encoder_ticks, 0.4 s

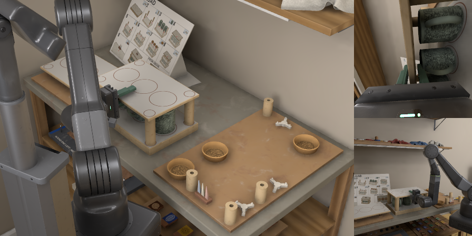R joints -42 56 122 -117 90 88, 509 181 146, 93 -35 2, 1 -1 -100, 23. Torso joints 498. Base. Camera -771 -671 1142, 72 38 -58, 47 -88 1
1565,2680,3434,719,3069,3045,23,498,0,0,2048

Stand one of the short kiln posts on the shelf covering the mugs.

1542,2681,3444,742,3075,3055,23,498,0,0,2048
